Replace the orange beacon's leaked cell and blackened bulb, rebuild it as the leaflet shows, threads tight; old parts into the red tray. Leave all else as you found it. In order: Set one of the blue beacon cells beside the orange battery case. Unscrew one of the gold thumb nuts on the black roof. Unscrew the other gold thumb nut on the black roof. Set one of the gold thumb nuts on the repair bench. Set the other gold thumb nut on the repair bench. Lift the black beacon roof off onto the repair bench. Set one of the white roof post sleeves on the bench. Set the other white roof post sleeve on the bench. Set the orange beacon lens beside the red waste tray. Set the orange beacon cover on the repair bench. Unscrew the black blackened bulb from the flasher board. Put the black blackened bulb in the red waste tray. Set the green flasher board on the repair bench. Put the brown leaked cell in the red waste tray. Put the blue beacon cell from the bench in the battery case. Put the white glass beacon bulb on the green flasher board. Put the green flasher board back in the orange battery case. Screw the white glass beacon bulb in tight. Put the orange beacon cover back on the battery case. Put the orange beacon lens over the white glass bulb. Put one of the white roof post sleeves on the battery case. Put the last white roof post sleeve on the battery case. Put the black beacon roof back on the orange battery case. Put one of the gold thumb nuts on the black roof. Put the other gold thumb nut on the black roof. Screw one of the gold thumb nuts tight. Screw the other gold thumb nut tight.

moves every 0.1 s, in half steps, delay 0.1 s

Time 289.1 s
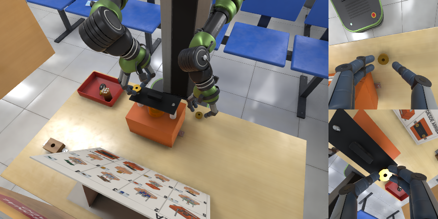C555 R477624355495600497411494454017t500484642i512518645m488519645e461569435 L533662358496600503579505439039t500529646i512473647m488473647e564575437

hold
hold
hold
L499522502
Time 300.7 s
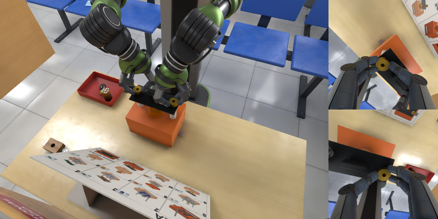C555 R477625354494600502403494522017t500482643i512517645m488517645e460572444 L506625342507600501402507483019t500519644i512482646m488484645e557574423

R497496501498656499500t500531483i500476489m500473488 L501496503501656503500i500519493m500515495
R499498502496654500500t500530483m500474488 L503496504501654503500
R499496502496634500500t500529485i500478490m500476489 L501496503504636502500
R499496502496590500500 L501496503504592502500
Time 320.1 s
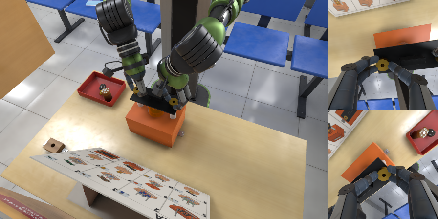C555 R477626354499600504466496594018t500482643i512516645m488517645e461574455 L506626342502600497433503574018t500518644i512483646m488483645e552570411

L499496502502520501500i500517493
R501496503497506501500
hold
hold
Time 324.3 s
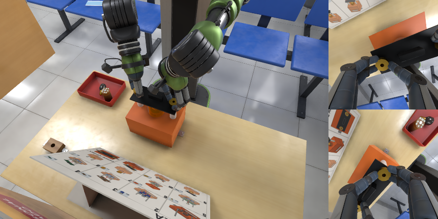C555 R477626354499600503469497595021t500480644i512518646m488518646e461574455 L506625342502600498436503577021t500519645i512481646m488481646e552569409

R501498503500422500500t500497500i500503500m500503500 L500498500498422499500t500502499i500497499m500498499
R501498503500382500500t500497500i500503500m500503500 L500498500500382500500t500503499i500496499m500497499
R501498503501358498500 L499498502499360502500t500502500
R503498504499348497500 L499498502499350502500t500501500i500498500
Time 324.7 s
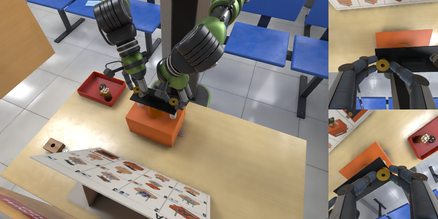C555 R477626355497600503426496567027t500476645i512521646m488521646e460574452 L506625342504600499406504534027t500523644i512478645m488479645e555572416

R502498501499344497500 L499500502499346502500
R502498501499344497500i500502500m500502500 L499498502499346502500t500502501i500499501m500498501
R502498501501348498500t500499500m500503500 L499498502497348501500i500498501m500498501
R501496503502374496500t500498501i500503501 L499498502495374502500t500502501m500498501
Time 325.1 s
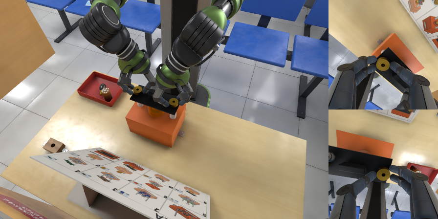C555 R477626355496600498403496478030t500476645i512523646m488523646e460571440 L506625342503600504418505443031t500524645i512476646m488477646e558574426

R501496503504420497500 L498498499495420502500m500498500
R501498503503462499500 Lt500501500
R501498503t500499500 Lt500501500m500499500
Lt500501500
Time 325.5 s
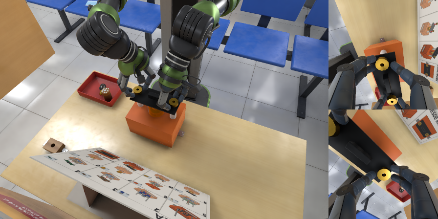C555 R477625355498600499411497454033t500474645i512524647m488524646e460569434 L506625342502600502435503424032t500525645i512476646m488475646e559575429

hold
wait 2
Rt500504500i500495500m500496500 L501498503t500495500i500505500m500504500
hold
R499500502500502500500t500504501i500495500 Lm500504500
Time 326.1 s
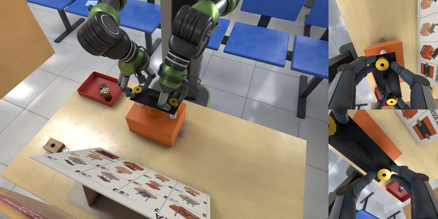C555 R477625355498600499411497454027t500477645i512521647m488521646e460569434 L506625342502600502435503424026t500522645i512479647m488478646e559575429

R499500502500510500500t500504501i500496500m500496501 L501498503500510500500t500496500i500504500m500504500
R499500502500546500500t500502500i500499500m500499500 L500500504500546500500t500499500i500501500m500500501
R499500502500590500500t500509497i500493498m500494499 L500500504500590500500t500491497i500507498m500506498
R499498502500626500500t500516493i500487495m500488495 L500500504500626500500t500486494i500511496m500509496
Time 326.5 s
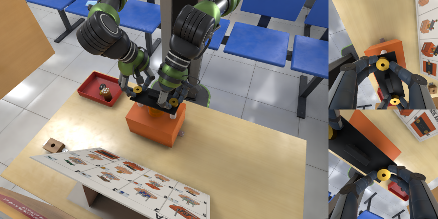C555 R477626355497600500402497482021t500480645i512518646m488519646e460570437 L506626342503600502416504446021t500520645i512482646m488481646e559574428

R499498502498646499500t500516493m500488496 L500498504499646502500
R499498502498652499500t500517493i500487495m500489496 L500498504501654503500t500485493i500510496m500509497
R499496502496656498500t500518492i500487495m500489496 L500496504501656503500t500483493i500511496m500510497
R499496502496654500500t500519492i500486495m500488496 L500496504501654503500t500479491i500514495m500513496
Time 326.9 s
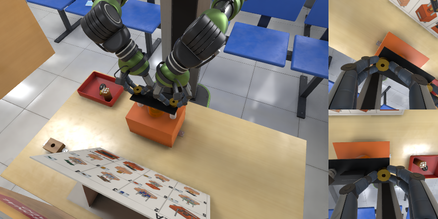C555 R477626354497600503415496552019t500481645i512516646m488517645e460573449 L506626342504600499401504516019t500519644i512483646m488483645e556573419

R499496502496650500500 L501496503502650501500t500475488i500518493m500517494
R499496502496612500500 L501496503504614502500t500473486i500520491m500518492
R502496501496566500500 Lt500474487i500519492m500518493
L499496502502528501500t500475488m500517493
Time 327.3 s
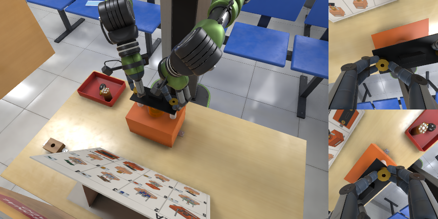C555 R477626354499600503468497595018t500481644i512517646m488517646e461574455 L506626342501600498435502576018t500518644i512483645m488483645e552570410

Rt500517493i500487495m500489496
Rt500512496i500491497m500493498
Rt500512495i500490496m500492497
Rt500508497i500494498m500495498 Lt500485494i500512496m500511496
R501496503t500501500i500498500m500499500 Lt500497499i500502499m500502499
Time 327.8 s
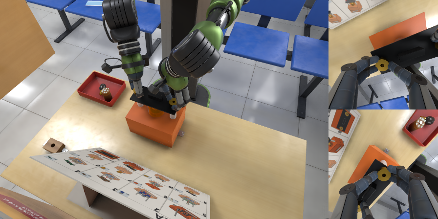C555 R477626354499600502470498595020t500481645i512518646m488518646e461574456 L506626343501600498437502577019t500518644i512482646m488482645e552569409

R501496503500482500500t500499500i500501500m500501500 L499496502500482500500t500501500i500499500m500499500
R501496503500440500500t500498500i500502500m500502500 L499496502500440500500t500502500i500498500m500498500
R501498503500398500500t500497500i500503500m500503500 L500498500500396500500t500503500i500497500m500497500
R501498503500366500500t500497500i500503500m500504500 L499498502500366500500
R503498504499352497500t500497500 L501498503500350500500t500502500
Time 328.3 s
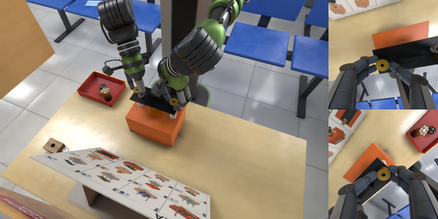C555 R477626355497600502432496573027t500477645i512520647m488521646e460574453 L506626342503600499409503542026t500522644i512479646m488479646e555571415

R504498502499346497500 L501498503500346500500
R502498501499344497500i500503500 L499498502499344502500i500499500
R502498501501346498500m500502500 L500498500496346503500t500502500i500498500m500498500
R499496502501358498500t500499500 L498498499496360503500
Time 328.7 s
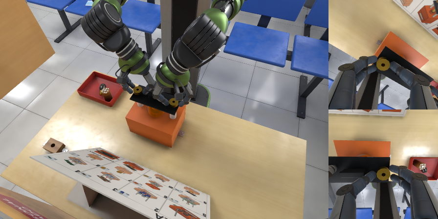C555 R477626355497600499400497496031t500475645i512523647m488523646e460571441 L506626342504600503409504459028t500523644i512478646m488478646e558574426

R501496503504400497500i500502500 L498496499495402502500
Ri500501500 Lt500501501m500499501
R501498503503480499500 L499498502497480501500t500501501i500499501m500499501
Lt500501501m500499501
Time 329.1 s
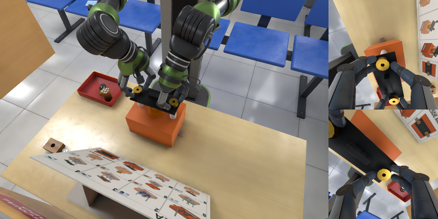C555 R477625355498600499411498455033t500474645i512525647m488525646e460569434 L506625342502600502434502425032t500525645i512476646m488476646e559575429

hold
Ri500499500 Li500501500m500501500
Rt500504500i500495500m500496500 Lt500495500i500506500m500505500
hold
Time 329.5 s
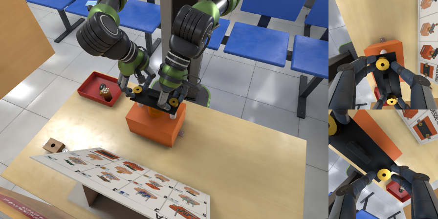C555 R477625355498600499411498454032t500475645i512524647m488524646e460569434 L506625342501600502435502424031t500525645i512477647m488476647e560575429

R499500502499502502500i500495500 L501498503500502500500t500495500i500505500m500505500
Rt500504500i500496500m500496500 Lt500499500i500501500m500501500
R499498502500530500500t500504500i500497500m500496500 L501498503500530500500t500492497i500507497m500506498
R499498502500572500500t500509497i500492497m500493498 L501498503500572500500t500486494i500513495m500510496
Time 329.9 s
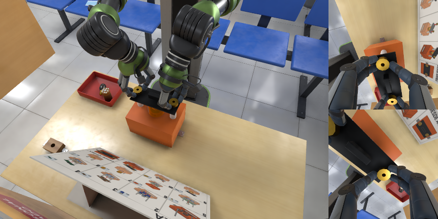C555 R477625355498600499410497457023t500479645i512519647m488520646e460569434 L506625342502600502432502426023t500521645i512480647m488481646e560575429

R499498502500614500500t500521491i500483493m500484494 L501498503500614500500t500489496i500510497m500507498
R501498503498640499500t500528485i500478490m500479491 L500498504500640500500t500487496i500509498m500508498
R499498502498652499500t500525488i500481492m500482493 L500498504499652502500t500484494i500511497m500510497
R499498502498656499500 L500498504501656503500t500481492i500513495m500512495
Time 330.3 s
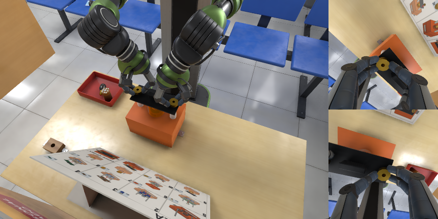C555 R477626354497600502406497535018t500482644i512516646m488517645e460572445 L506626342504600500400504497019t500519645i512483646m488484646e558574423

R499496502498654499500t500523490 L500498504501656503500t500480491i500515494m500513495
R499496502496652500500i500482493 L500498504501654503500t500479491
R499496502496630500500t500522490m500484494 L500496504504630502500t500478490i500516493m500514494
R501496503494584499500i500483493 L500496504504586502500i500516494
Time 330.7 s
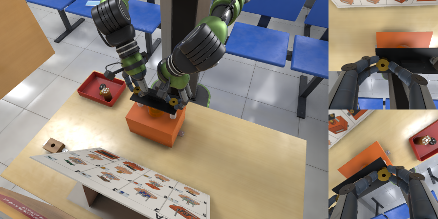C555 R477626354499600503453496588018t500481644i512516646m488517645e460574454 L506626342502600498423503564018t500519644i512483646m488484645e553570412

R501496503496542500500
L499496502t500479491m500515494
Rt500521491i500483494
hold
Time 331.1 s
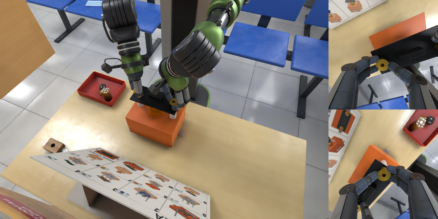C555 R477626354499600502470498595018t500482644i512516646m488517645e461574456 L506626342501600499437502577018t500518644i512483646m488483645e552569409

Rt500517493i500487495m500488496 Lt500483493i500513495m500512495
Rt500507498i500495498m500495499 Lt500494498i500505499m500505499
R501496503500494500500t500499500i500501500m500501500 L499496502500494500500t500501500i500499500m500499500
R501498503500458500500t500498500i500502500m500502500 L499498502500458500500t500502500i500498500m500498500
R501498503500414500500t500497500i500503500m500503500 L499498502498414499500t500503500i500497500m500497500
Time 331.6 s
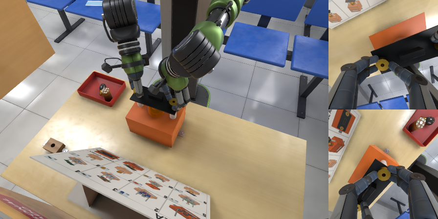C555 R477626354499600502465498594022t500479645i512518646m488519646e461574456 L506625342501600499433502574022t500520644i512481646m488481646e552569409

R501498503500376500500t500497500i500503500m500504500 L499500502500376500500t500503500i500497500m500497500
R501498503500356500500 L499498502500356500500i500497500
R502498501499346497500 L501498503499346502500t500502500
R502498501499344497500t500500499 L501498503499344502500t500501500i500498500m500498500
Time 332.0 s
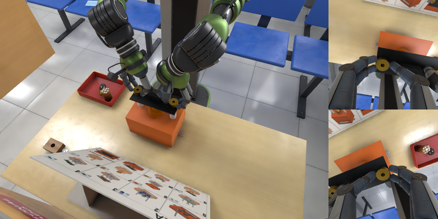C555 R477626355497600501407497537028t500476645i512521646m488522646e460573449 L506626342503600501400503498028t500523644i512477646m488478646e556573419

R502498501500344496500t500499500i500503500m500501500 L499498502497346501500t500502500i500498500m500498500
R501498503501348498500m500502500 L500498500497350501500t500502501i500498500m500497500
R501496503501382498500t500498501i500503500 L498498499495384502500
R501496503503430499500i500502500 L498498499495430502500
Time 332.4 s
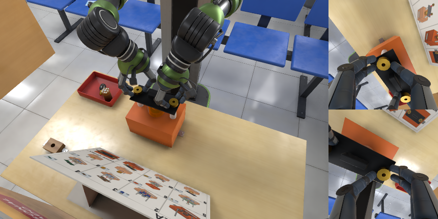C555 R477626355498600498408497461032t500475645i512524646m488524646e460570437 L506626342502600503429503430033t500526645i512475647m488476646e559574428

R501496503503470499500
L499498502497490501500
hold
hold
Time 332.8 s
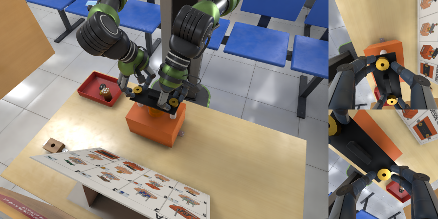C555 R477625355498600499411498454033t500475645i512525646m488524646e460569434 L506625342501600501435502424033t500526645i512475647m488475646e560575430

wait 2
Rt500501500i500499500m500499500 Lt500498500i500501500
R499500502t500504500i500495500m500496500 L501498503t500495500i500505500m500504500
R499500502500502500500 L501498503500502500500
R499500502500510500500t500504500i500495500m500496500 L501498503500510500500t500495500i500505500
R499498502500546500500t500504500i500496500m500496500 L501500503501546498500t500496500i500504500m500504500
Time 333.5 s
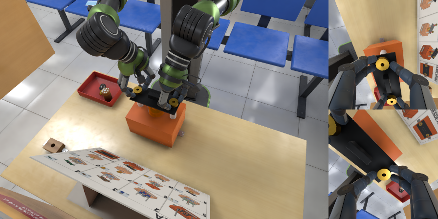C555 R477626355498600499410498455025t500478645i512520646m488521646e460569434 L506625342501600501434502425025t500521645i512479647m488479646e560575430

R501500503500590500500t500500501i500499500m500501500 L501500503501590498500t500499500i500501500m500504501
R502500501500626500500t500512495i500491497m500491497 L500500504500626500500t500495499i500503499m500502500
R501500503500644500500t500525488i500481492m500481493 L500498504501646503500t500483493i500513496m500510497
R499498502498652499500t500531483i500476489m500477490 L498498504501654503500t500472486i500520492m500518492
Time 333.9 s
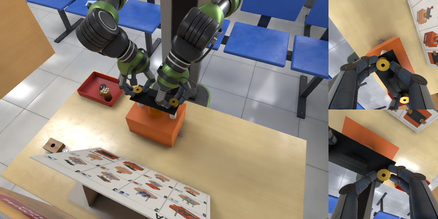C555 R477626354497600501401497512019t500481644i512518646m488517645e459572443 L506626342503600501404503473021t500520646i512482646m488481646e558574425

R499496502498656499500t500527486i500478491m500481492 L500498504501656503500t500475488i500517493m500516493
R499496502496656500500 L501496503501654503500t500477490i500516494m500514495
R499496502496650500500t500526488i500480492m500482493 L501496503501650503500t500479491i500515494m500513495
R499496502494612499500t500525488m500483493 L501494503504614502500i500515495
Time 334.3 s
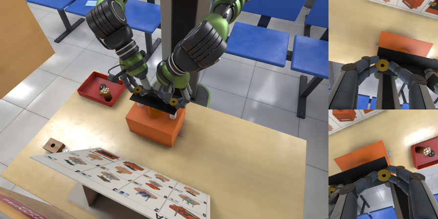C555 R477626354498600503436496577018t500481644i512517646m488517645e460574454 L506626342502600498412503547018t500518645i512483646m488483646e554571413

R501494503496566500500i500481492 Lt500480492i500514495m500512496
L499494502503528499500
Rt500524489m500483494 L499496502t500481492
Lt500482493i500514495
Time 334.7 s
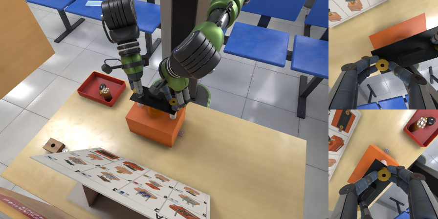C555 R477626354500600502470498595018t500482644i512517646m488517645e461574456 L506626342501600499436501577018t500518645i512483646m488482646e552569409

Rt500521491i500483494m500486495 Lt500483493i500513495m500512496
R501496503t500513495i500490497m500491497 Lt500489496i500508497m500507497
Rt500502499i500498499m500498499 Lt500498500i500501500m500501500
R501496503500482500500t500499500i500501500m500501500 L499496502500482500500t500501500i500499500m500499500
R501496503500440500500t500498500i500502500m500502500 L499496502500440500500t500502500i500498500m500498500
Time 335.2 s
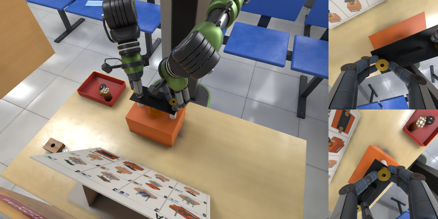C555 R477626354499600502469498595021t500480644i512519646m488518646e461574456 L506626342501600499435502576021t500519645i512481646m488481646e552569409

R501498503500396500500t500497500i500503500m500504500 L500498500500396500500t500503500i500497500m500497500
R501498503500366500500 L501500503500366500500t500505500i500495500m500496500
R504498502499352497500 L501500503499352502500t500505500i500494500m500496500
R502498501499346497500 L501498503497346501500t500505500i500496500
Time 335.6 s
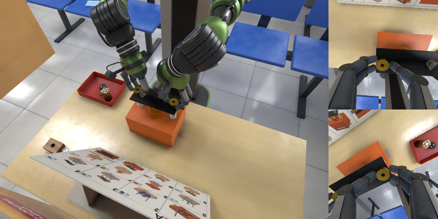C555 R477626355497600501413497549028t500476645i512521646m488521646e460574450 L506626342503600501401503512031t500525645i512476646m488476646e556572417

R502496501499344497500i500502500 L499498502497344501500i500498500
R502496501499346497500i500502500m500501500 L499498502497346501500t500501500
R501498503502358496500t500499500i500502500m500502500 L500498500496360503500
R501498503504400497500t500498501i500502500m500503501 L498498499496402503500
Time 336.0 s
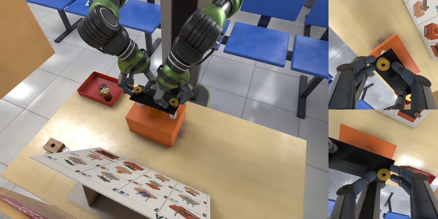C555 R477626355498600498405498468029t500476645i512523646m488523646e460570438 L506626342502600503424503435034t500527645i512475646m488475646e559574428

Ri500502500 L498496499495446502500
R501498503502480501500t500498501 L499498502
hold
hold
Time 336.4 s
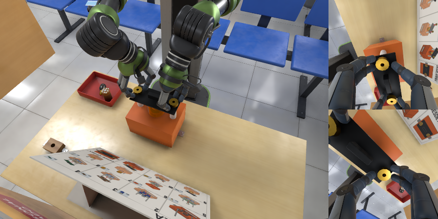C555 R477626355498600499411498454033t500474646i512525646m488524646e460569434 L506626342501600501435502424034t500527645i512475646m488475646e560575430

Rt500501500m500499500 Li500501500
R499498502t500505500i500495500m500495500 Lt500495500i500505500m500504500
L501498503500502500500
R499498502500502500500t500505500m500495500 Li500505500m500504500
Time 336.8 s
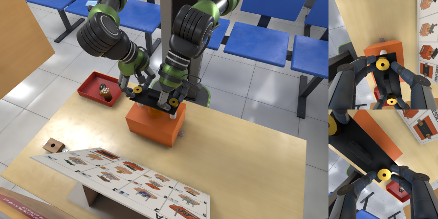C555 R477626355498600499411498454027t500478646i512522646m488521647e460569434 L506626342501600501435502424028t500523645i512478646m488478646e560575430

R499498502500510500500t500504500i500495500m500496500 L501498503500510500500t500495500i500505500m500504500
R499500502500546500500t500507497i500495498m500494498 L501500503500546500500t500497499i500503499m500502499
R499500502500590500500t500514494i500490497m500489496 L501500503500590500500t500487495i500510497m500510497
R499500502500626500500t500515494m500489496 L499500502500626500500t500484493i500512495m500511496
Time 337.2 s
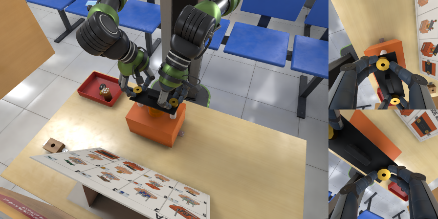C555 R477626355498600500402498482019t500481645i512518646m488518646e460570437 L506626342502600501416502446020t500520645i512482646m488482645e560575429

R499498502498646499500t500516494i500490497m500489496 L498498504502644501500t500485494i500510497
R499498502498654499500t500518492i500488495m500487495 L498498504501654503500t500483493i500510496m500510496
R499498502496656498500t500521490i500486494m500485494 L500498504501656503500t500481492i500512495m500513495
R499498502496652498500m500485494 L500496504501654503500t500479490i500515494m500515494
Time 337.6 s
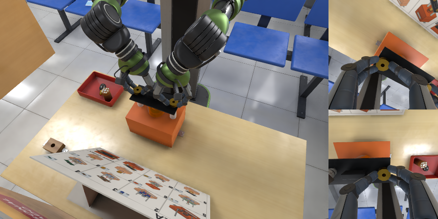C555 R477626354498600502415497552018t500482644i512517645m488517646e460573449 L506626342503600499401503516019t500519644i512483645m488483645e556573419

R499496502496646500500t500522490i500485494m500484494 L500496504502648501500t500475488i500518493m500518493
R499496502496612500500 L500496504504614502500t500473487i500519492m500519492
R499496502496568500500t500523489 L501496503504570502500i500520492m500520492
Lt500473486m500521491
